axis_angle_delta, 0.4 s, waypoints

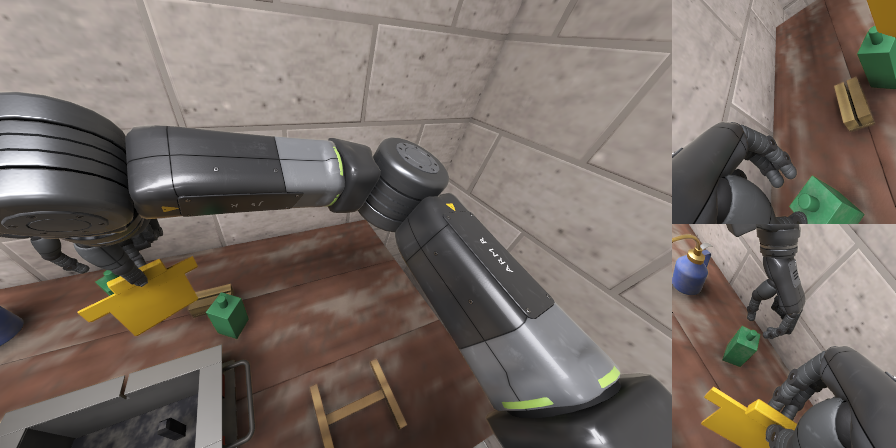R 461 141 249, 1 0 -100, 90 43 1, 6, tips 15 35 124, 24 56 125, 7 56 125, -10 43 56, -22 41 51. L 614 276 148, 0 0 -100, -34 94 0, 30, tips 15 -24 125, 24 -69 125, 6 -70 126, -10 -40 66, -21 -39 60. Base. Camera 184 -31 527, 69 -32 -65, -36 -93 8

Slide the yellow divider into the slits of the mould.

right position: -10.1 4.1 0.2; rotation: 0.00 0.02 1.00 29.3; gripper: 0.0; thumb: 0.2 1.8 -0.6; index: -0.2 -0.9 -0.3; middle: -0.1 -0.8 -0.4; ring: 0.0 0.0 0.0; little: 0.1 -0.1 0.1
left position: 0.0 0.0 0.0; gripper: 3.0; thumb: 0.0 0.0 0.0; index: 0.0 0.0 0.0; middle: 0.0 0.0 0.0; little: 0.0 0.0 0.0
